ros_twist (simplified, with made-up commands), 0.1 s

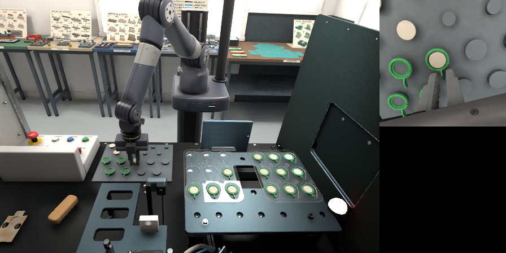R 483 -236 35, 0 0 -100, -5 100 0, 13. Base. Camera 1140 -66 646, -83 4 -56, 3 100 4

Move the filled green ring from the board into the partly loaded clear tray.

twist: {linear: {x: 0.002, y: 0.000, z: -0.004}, angular: {x: 0.00, y: 0.02, z: 0.00}}
gripper: {position: 0.000}
cmd_vel: {linear: {x: 0.000, y: 0.000}, angular: {z: 0.00}}
